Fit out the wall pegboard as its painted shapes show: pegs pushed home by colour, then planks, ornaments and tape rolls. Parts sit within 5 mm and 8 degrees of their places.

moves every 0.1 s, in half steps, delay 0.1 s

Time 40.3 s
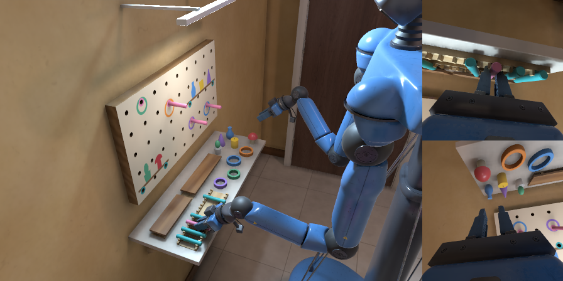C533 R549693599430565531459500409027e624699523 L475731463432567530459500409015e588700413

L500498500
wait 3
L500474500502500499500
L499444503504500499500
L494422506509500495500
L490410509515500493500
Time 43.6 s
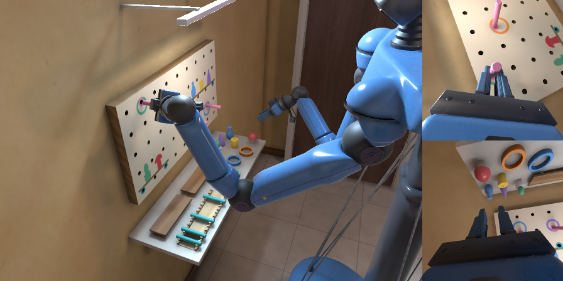C533 R549693599430565531459500409027e624699523 L449614484456534583480587454015e515662428

L496502501
L491502505
L491500505
L491500505
L491500505
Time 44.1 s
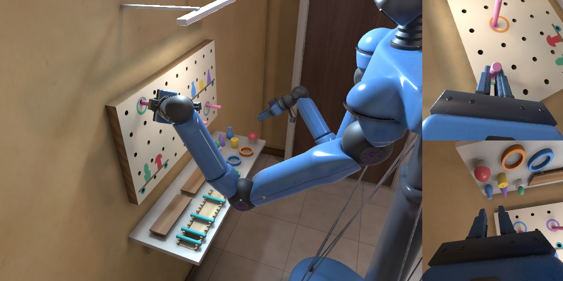C533 R549693599430565531459500409027e624699523 L447614485456534583480587454015e515662428

L490500503
L489500504
L485500507
L483502507
L483502507
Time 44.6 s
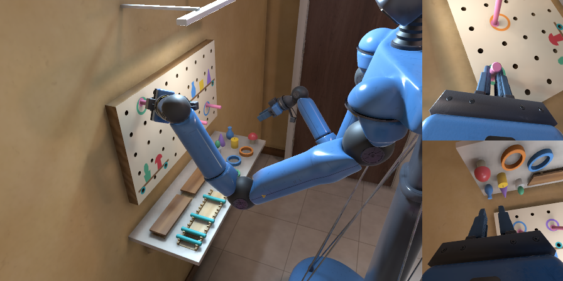C533 R549693599430565531459500409027e624699523 L445614486456534583480586454015e514661428

L482502508
L480502509
L478502509
L478502511
L478502511
